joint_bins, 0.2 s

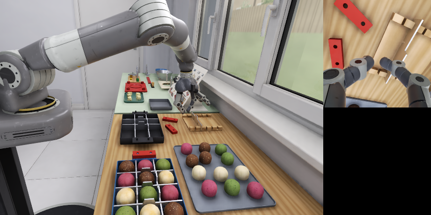R joints 30 65 67 88 -89 77 24, 698 116 94, 11 2 -99, 99 6 11, 9, tips 0 -18 176, 30 124 157, 0 15 178, -30 125 156. Torso joints 681. Base. Camera 182 -659 462, 40 84 -37, 91 -42 5

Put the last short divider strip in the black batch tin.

117 133 123 105 127 136 143 16 128 128 128 128 128 128 128 128 128 128 128 128 127 128 128 128
